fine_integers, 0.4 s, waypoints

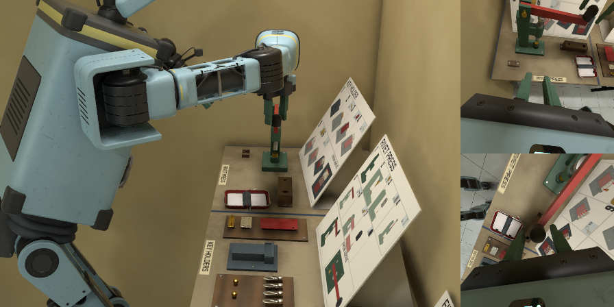R 566 43 204, 1 1 -100, 95 32 2, 51. L 456 277 198, 55 -42 -72, -60 -80 0, 23. Base. Camera -322 -1544 781, 40 85 -35, 91 -42 1
56632,4274,20392,18278,25502,276,5054,45599,27694,19787,25672,-8616,10403,2349,0,0,0

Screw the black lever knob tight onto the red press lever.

56573,4187,22112,18157,25589,277,5929,45602,27684,19786,25659,-8621,10414,2349,-2,-5,-1
